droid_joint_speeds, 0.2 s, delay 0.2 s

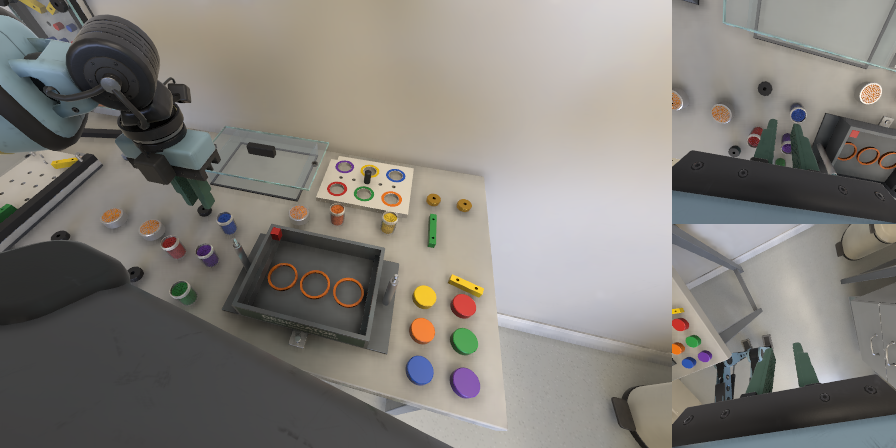R joints 135 80 -79 128 106 -106 51, 372 -366 182, 0 0 -100, 0 -100 0, 26. L joints 122 78 -83 128 -87 95 60, 397 359 92, 0 0 -100, 17 -98 0, 20. Torso joints 318. Base. Camera 209 30 430, 55 24 -80, 40 -91 0

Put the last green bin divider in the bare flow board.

[-0.01, 0.00, -0.01, 0.00, -0.01, 0.01, 0.00, 0.76, -0.04, -0.76, 0.02, -0.26, -0.03, -0.01, 0.49, 0.82, 0.004, 0.000, 0.000, 0.00]
